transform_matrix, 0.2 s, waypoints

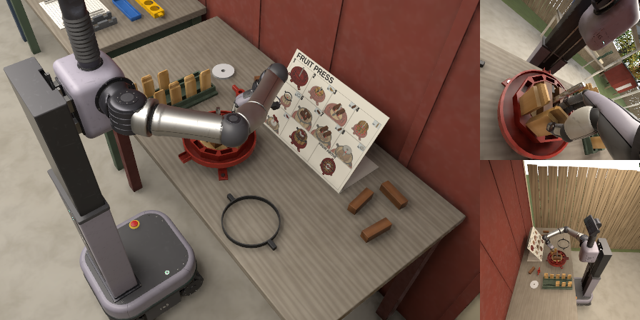R 442 -181 153, -1 -1 -100, -79 61 0, 11, tips 13 27 105, 20 50 106, 5 51 105, -8 36 47. Base. Camera -222 -1059 1245, 38 52 -77, 81 -59 0
matrix: -0.609 -0.793 -0.009 0.442 -0.793 0.609 -0.007 -0.181 0.011 0.003 -1.000 0.153; gripper: 0.011; thumb: 0.013 0.027 0.105; index: 0.020 0.050 0.106; middle: 0.005 0.051 0.105; ring: -0.008 0.036 0.047
base: 0.000 0.000 0.000

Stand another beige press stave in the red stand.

matrix: -0.608 -0.794 -0.008 0.442 -0.794 0.608 -0.007 -0.181 0.011 0.002 -1.000 0.146; gripper: 0.000; thumb: 0.015 0.045 0.098; index: 0.018 0.039 0.102; middle: 0.005 0.044 0.102
